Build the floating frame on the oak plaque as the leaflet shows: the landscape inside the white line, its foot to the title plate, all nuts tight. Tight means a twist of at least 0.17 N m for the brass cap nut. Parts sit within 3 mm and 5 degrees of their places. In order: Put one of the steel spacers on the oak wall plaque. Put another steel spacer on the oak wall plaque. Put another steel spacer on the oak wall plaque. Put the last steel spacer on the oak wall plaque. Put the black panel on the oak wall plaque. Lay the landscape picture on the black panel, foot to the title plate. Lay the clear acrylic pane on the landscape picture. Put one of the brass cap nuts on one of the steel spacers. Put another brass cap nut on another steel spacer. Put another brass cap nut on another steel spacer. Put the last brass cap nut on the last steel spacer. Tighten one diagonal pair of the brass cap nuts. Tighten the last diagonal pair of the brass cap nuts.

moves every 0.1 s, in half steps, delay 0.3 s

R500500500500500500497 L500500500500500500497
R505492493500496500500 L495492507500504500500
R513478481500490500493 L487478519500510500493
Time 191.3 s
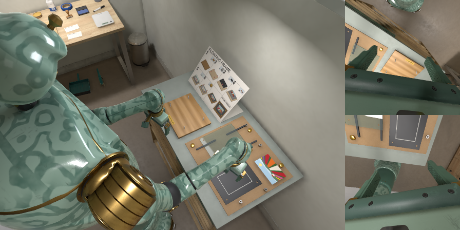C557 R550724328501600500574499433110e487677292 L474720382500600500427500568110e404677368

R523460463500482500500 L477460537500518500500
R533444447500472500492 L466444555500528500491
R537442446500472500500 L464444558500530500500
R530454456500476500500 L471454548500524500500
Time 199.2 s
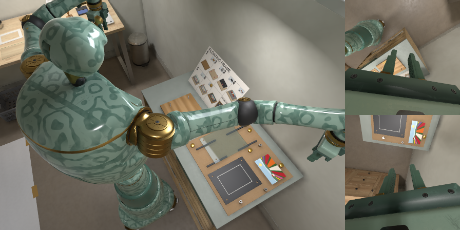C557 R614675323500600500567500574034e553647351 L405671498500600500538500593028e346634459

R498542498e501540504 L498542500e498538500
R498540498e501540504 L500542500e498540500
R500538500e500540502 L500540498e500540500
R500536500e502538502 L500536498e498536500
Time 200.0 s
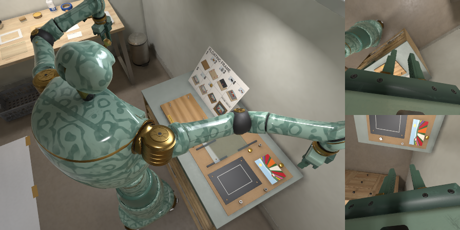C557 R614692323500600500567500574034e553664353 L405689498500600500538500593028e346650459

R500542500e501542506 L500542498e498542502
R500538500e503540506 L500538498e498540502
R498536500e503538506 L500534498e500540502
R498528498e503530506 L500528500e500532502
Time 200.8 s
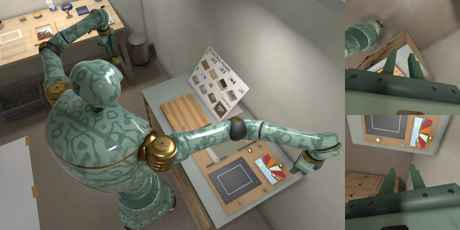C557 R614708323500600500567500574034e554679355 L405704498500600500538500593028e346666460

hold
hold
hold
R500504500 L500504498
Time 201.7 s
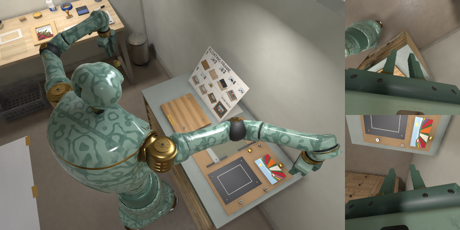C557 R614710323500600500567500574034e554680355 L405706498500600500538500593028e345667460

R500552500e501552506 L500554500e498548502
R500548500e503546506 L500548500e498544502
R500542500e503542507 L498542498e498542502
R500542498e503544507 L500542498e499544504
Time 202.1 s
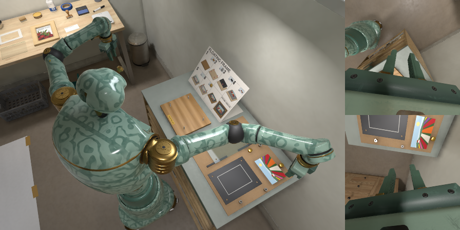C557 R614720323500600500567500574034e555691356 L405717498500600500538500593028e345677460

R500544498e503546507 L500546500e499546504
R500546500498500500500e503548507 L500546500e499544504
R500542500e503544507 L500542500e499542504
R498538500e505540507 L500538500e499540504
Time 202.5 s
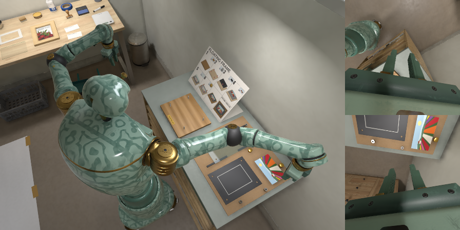C557 R614730323500600500567500574034e555700358 L405726498500600500538500593028e344687461

R498538498e505540507 L498538500e499540504
R500538498e505540507 L500538498e499540504
R500538500e507540507 L500538498e499540506
R500540500e505544507 L500542500498500500500e499542506
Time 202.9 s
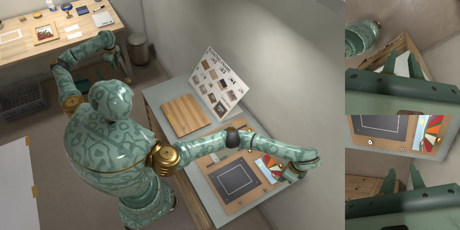C557 R614739324500600499567501574034e556709359 L405735498500600500538500593028e344695462

R500542500e505544507 L498542500e499542506
R500538498e505540507 L500538500e499540504
R500536498e506538509 L500536500e499538504
R500540498e508540509 L500540500e499540504
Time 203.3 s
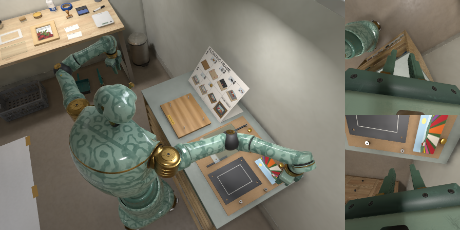C557 R614746324500600499567501574034e557716360 L405743498500600499538501593028e344702463

R500542500e508544509 L500542498e497542505
R500540500e508544509 L500540498e497544505
R500540500e508542511 L498540500e497544505
R498540498e508544511 L498542500e497544507
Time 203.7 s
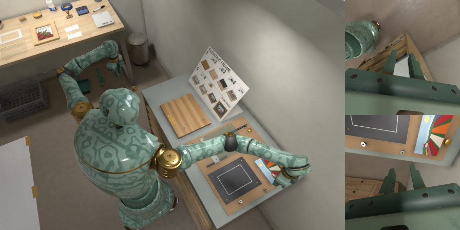C557 R614756324500600499567501574034e559727363 L405752498500600499538501593028e343713464

R498540500e508544511 L500542498e497544507
R500540500e508542511 L500540498e497544505
R500540498e510540510 L500538498e497542505
R500534498e510538510 L500534498e497542507
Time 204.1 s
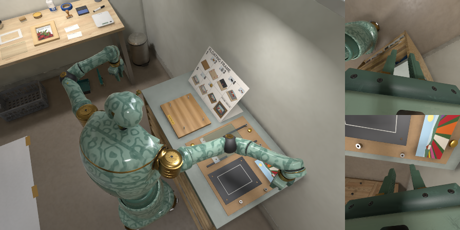C557 R614764324500600499567500574034e561736365 L405761498500600499538501593028e343722465

R500526498e510530510 L500526498502500500500e499538506
R498516498e507518507 L498514498e499526504
R498506498502500500500
hold
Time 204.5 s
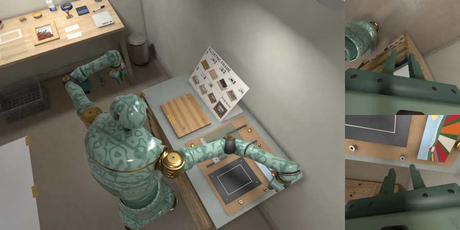C557 R614772324500600499567501574034e563744367 L405768498500600500538500593028e342731466

R500500498
hold
hold
hold
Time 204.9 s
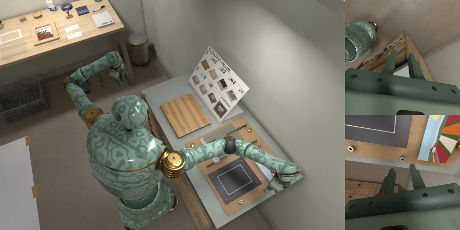C557 R614772323500600500567500574034e563744367 L405768498500600500538500593028e342732466

hold
R500502498500504498500
R502504500502506498500
R504506499504510497500
R506508497504514497500e501512494
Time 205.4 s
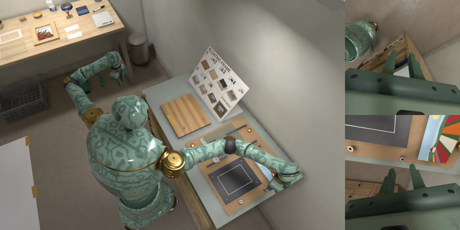C557 R614773323501600500568500573034e563745367 L405769498500600500538500593028e342732466

R506508497503518495500e500518492
R507510497505520493500e500518492
R509510496509524492500e500514490
R509514494509528492500e500518488
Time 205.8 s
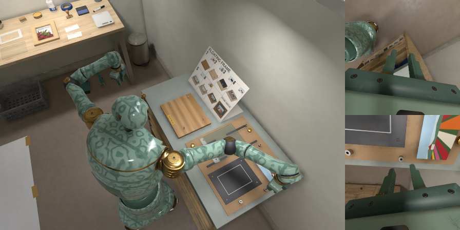C557 R615774323503600502575497566034e563747366 L405769498500600500538500593028e342732466

R511514494509530492500e500520488
R513514493511534492500e499522486
R513512493514538489500e499522486
R513510491514540489500e499524484
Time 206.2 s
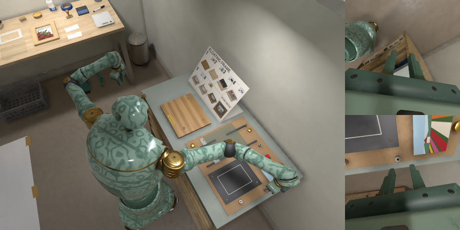C557 R618777322509599507586489550034e563750364 L405769498500600500538500593028e342732466

R514510489517542491500e498526480
R516508489519544490500e498526478
R516504487520546488500e496526478
R516502487524548489500e496528476
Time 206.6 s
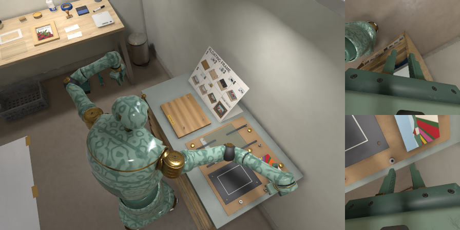C557 R621780321519597513595478521034e563755360 L405769498500600500538500593028e342732466

R515498485526550489500e497528472
R515496483529550490500e494530471
R513490483531550490500e494528469
R513484483535550491500e494528467
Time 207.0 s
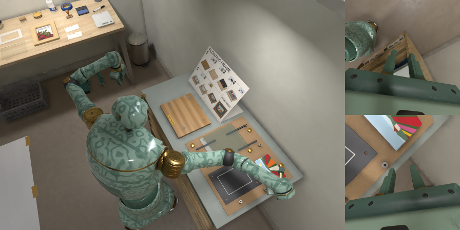C557 R624780318530593519595471488034e563759357 L405769498500600500538500593028e342732466

R513478483539550491500e491528465
R512472486541548490500e491528461
R510462490544542487500e490528457
R510450500546530485500e489526451
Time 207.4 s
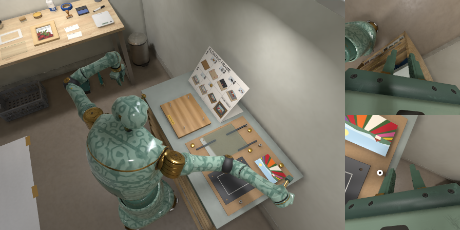C557 R627777315547584527578474444034e561767348 L405769498500600500538500593028e342732466

R512436518539506480500e488522449
R513426546520472468500e490516449
R511430579495434452500e493510461
R508444594476412439500e497502472
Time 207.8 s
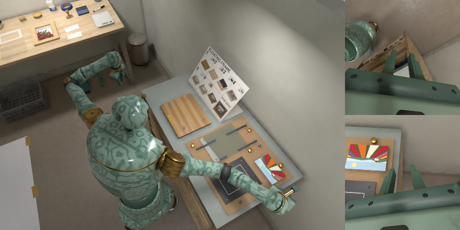C557 R629769314560571536562487423034e559771341 L405769498500600500538500593028e342732466

R501458591467412433500e499498484
R497468582467418433500e500498492
R493474579470422430500e501496494
R490478575474426430500e501498494
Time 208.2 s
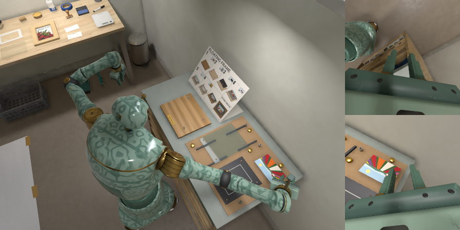C557 R632756330558553562581458460034e558773333 L405769498500600500538500593028e342732466

R487478570476430427500e501496494
R482478567480432425500e503496493
R480478565481434424500e502494491
R477476563481436422500e504490487
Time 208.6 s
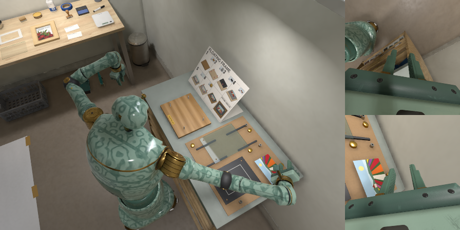C557 R630750348541542581550415519034e558772330 L405769498500600500538500593028e342732466

R475472562474438419500e507478474
R473472562457440425500e510462457
R475484552438454441500e516442444
R482502536423474460500e515428438
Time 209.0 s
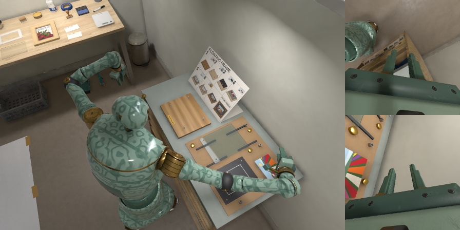C557 R625745362522539589484411543034e559770327 L405769498500600500538500593028e342732466

R487520517419492473500e511420439
R490534502419502479500e506418446
R494544489424508484500e504416455
R496546478433514488500e501420465
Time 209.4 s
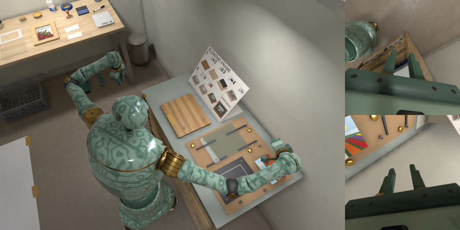C557 R621744370521573564448452571034e562755315 L405769498500600500538500593028e342732466

R498544468446520494500e499430476
R499536462461526499500e496436478
R498526458476534504500e497446482
R500518457489542508500e495462485
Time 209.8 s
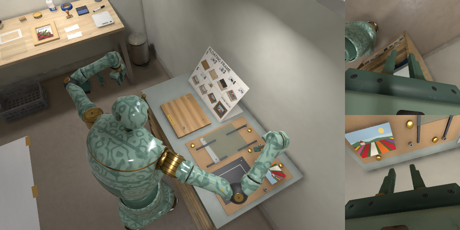C557 R620754366532593520454497589034e562739307 L405769498500600500538500593028e342732466

R502514457500548510500e493468487
R502512455504552509500e493474483
R500512455508554509500e491480483 Le500504500
R499508453508554509500e488484480
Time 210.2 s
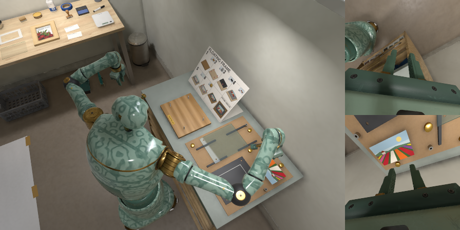C557 R620758358530596501482504598034e561730304 L405769498500600500538500593028e342732466

R497512452508552511500e491488483
R497516450508552511500e491492483
R497516452508550509500e488498480
R495516454506548509500e486498480
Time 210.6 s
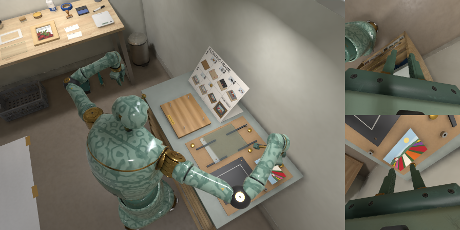C557 R620761349524597497517499599034e559727301 L405769498500600500538500593028e342732466

R493518454506546509500e488500482
R492520457506542509500e488504482
R493518461506540509500e486502482
R491518463506538509500e491502487
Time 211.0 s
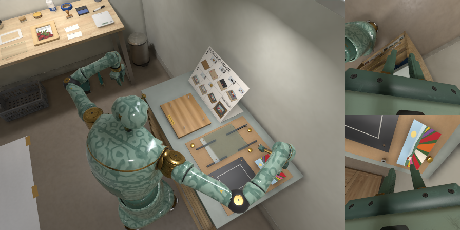C557 R619765338514599496554496584034e556725296 L405769498500600500538500593028e342732466

R490518467504534509500e491506487
R490516471503530507500e491508487
R491516475503528506500e492504489
R492516477503524506500e492506489
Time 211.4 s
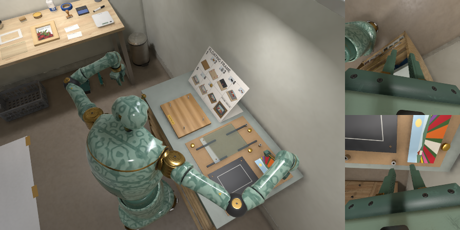C557 R617769330507600497576497565034e554726292 L405769498500600500538500593028e342732466

R492514481503520506500
R493510485503516506500
R494508489501512504500
R497506493500508502500
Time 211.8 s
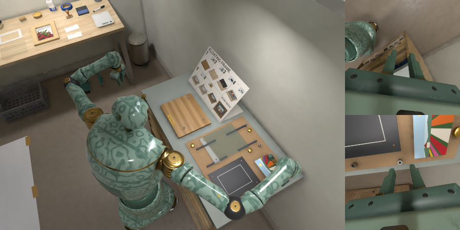C557 R616773326503600499586498552034e552727291 L405769498500600500538500593028e342732466

R499504494500506502500
hold
hold
hold
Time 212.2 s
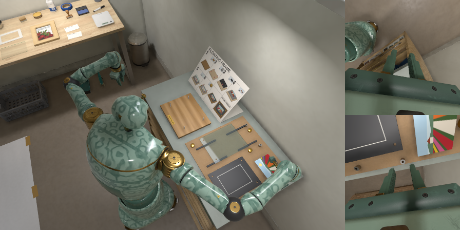C557 R615775324500600500590500544034e552727289 L405769498500600500538500593028e342732466

R498518500
R498536500
R498540498e495508495
R498536498e495510495
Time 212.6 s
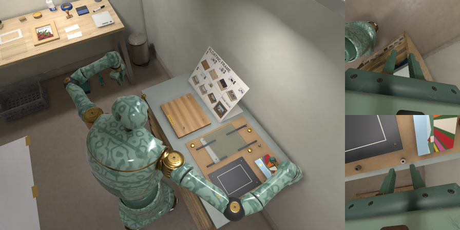C557 R615775324500600500590500544034e552727290 L405769498500600500538500593028e342732466

R500522500502500498500
R500506500
hold
hold
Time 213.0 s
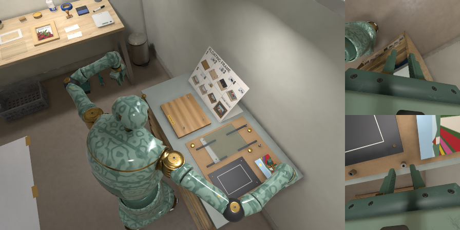C557 R614783324500600500590500544034e551728289 L405769498500600500538500593028e342732466

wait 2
R501512496
R503526493
R505538495
R503540495
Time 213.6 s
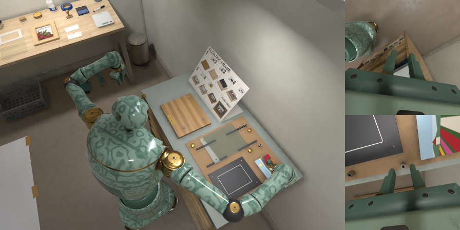C557 R614783324501600500590499544034e551728289 L405769498500600500538500593028e342732466

R501532496
R500520498
R498510500
hold
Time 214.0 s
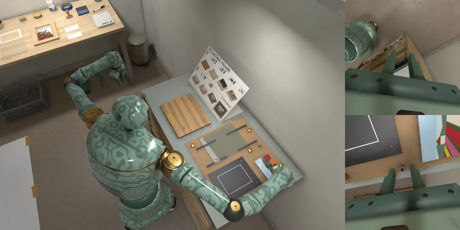C557 R615790323500600500590500544034e551729289 L405769498500600500538500593028e342732466

hold
R500498498500500500466
hold
hold
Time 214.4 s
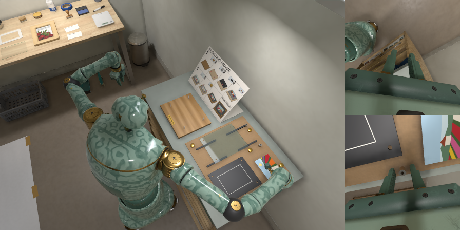C557 R615793323500600500590499544034e551729289 L405769498500600500538500593028e342732466

R500500500
hold
hold
R500478500
R499456504
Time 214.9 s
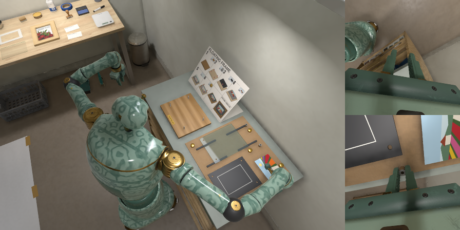C557 R615793323500600500590499544014e552729289 L405769498500600500538500593028e342732466

R487432519
R475424539
R456444569
R441474595
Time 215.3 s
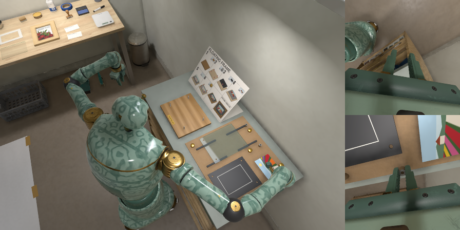C557 R615787324501600500590499544014e551728289 L405769498500600500538500593028e342732466

R431492609498500502500e518510521
R430498611
R430500613
R430504611
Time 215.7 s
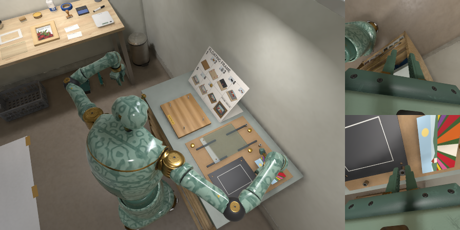C557 R603778342501600500590499544014e552728291 L405769498500600500538500593028e342732466

R430502611
R429502609
R429502609
R430502611
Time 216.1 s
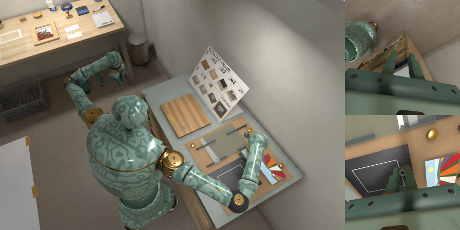C557 R589778366501600499590499544014e559730300 L405769498500600500538500593028e342732466

R432500611
R431500609
R429500609e519510610
R431500609e512504614
